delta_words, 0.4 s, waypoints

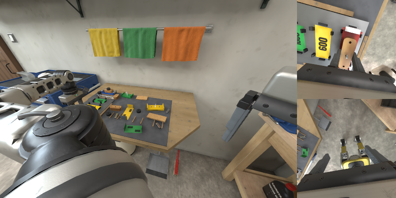R 181 151 68, 0 100 0, 56 0 -83, 110. L -415 375 469, 0 100 0, -26 0 -97, 33. Base. Head 56 32. Camera 432, 0 54 84, 100 0 0

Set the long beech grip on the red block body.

R right 0 L down 4 cw 1 close 33 B500500500 E499501
